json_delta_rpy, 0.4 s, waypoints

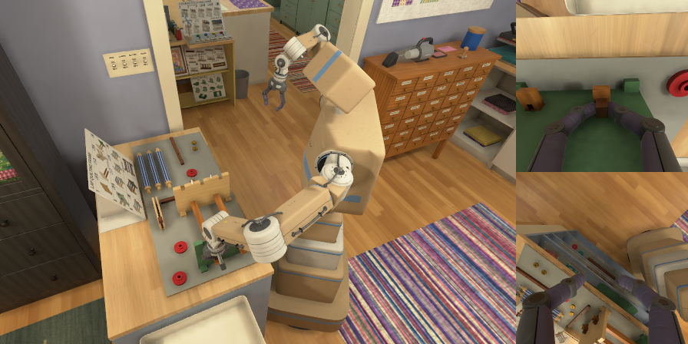R 315 -351 325, 17 -1 -99, -93 34 -16, 44, tips 0 -31 146, 0 30 147. L 409 366 79, 14 -25 -96, 81 58 -3, 9, tips 0 13 146, 0 -12 146. Base. Camera 168 957 1116, 11 -72 -69, -98 -18 3

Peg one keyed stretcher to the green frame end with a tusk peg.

{"right": {"position": {"x": 0.0, "y": 0.0, "z": -0.1}, "grip": 0.28, "thumb": {"thumb_x": 0.0, "thumb_y": 4.0, "thumb_z": 0.0}, "index": {"index_x": 0.0, "index_y": -5.0, "index_z": 0.0}}, "left": {"position": {"x": 0.0, "y": 0.0, "z": -0.7}, "grip": 0.06, "thumb": {"thumb_x": 0.0, "thumb_y": 2.2, "thumb_z": 0.0}, "index": {"index_x": 0.0, "index_y": -2.1, "index_z": 0.0}}}
